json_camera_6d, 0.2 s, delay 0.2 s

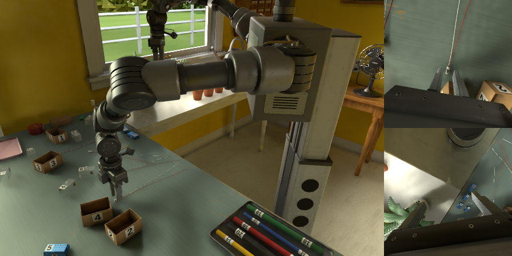R -163 -324 1316, -1 89 46, -10 45 -89, 110. L -262 230 920, 0 89 46, 69 33 -64, 24. Base. Camera 654, 1 -89 -46
{"right": {"position": [-0.163, -0.324, 1.316], "rotation": [0.995, 0.050, -0.081, -0.095, 0.453, -0.886], "gripper": 0.110}, "left": {"position": [-0.262, 0.230, 0.920], "rotation": [0.724, -0.311, 0.615, 0.690, 0.333, -0.643], "gripper": 0.024}, "base": [0.000, 0.000, 0.000]}

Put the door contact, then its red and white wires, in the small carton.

{"right": {"position": [-0.164, -0.324, 1.317], "rotation": [0.995, 0.050, -0.081, -0.095, 0.453, -0.886], "gripper": 0.110}, "left": {"position": [-0.263, 0.242, 0.926], "rotation": [0.724, -0.312, 0.615, 0.690, 0.340, -0.639], "gripper": 0.000}, "base": [0.000, 0.000, 0.001]}
